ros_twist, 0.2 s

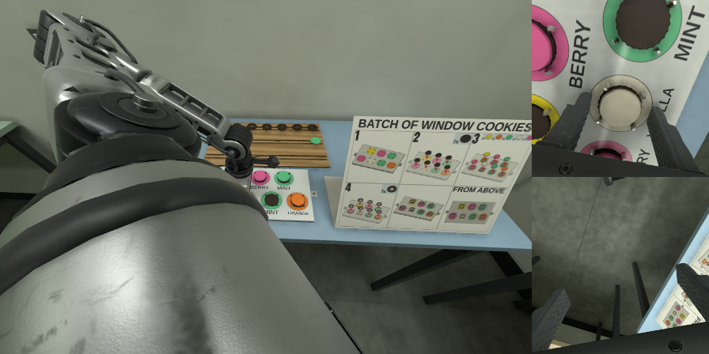R 305 -153 400, 0 0 -100, 0 100 0, 110. L 202 367 28, 0 0 -100, -58 -82 0, 58. Base. Head 57 50. Camera 82 65 500, 35 54 -77, 84 -54 0

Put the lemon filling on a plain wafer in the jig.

right_twist: {linear: {x: 0.000, y: 0.000, z: 0.000}, angular: {x: 0.00, y: 0.00, z: 0.00}}
right_gripper: {position: 0.110}
left_twist: {linear: {x: 0.007, y: 0.067, z: 0.111}, angular: {x: 0.00, y: 0.00, z: 0.00}}
left_gripper: {position: 0.058}
cmd_vel: {linear: {x: 0.000, y: 0.000}, angular: {z: 0.00}}
head: {pan: 0.00, tilt: 0.00}
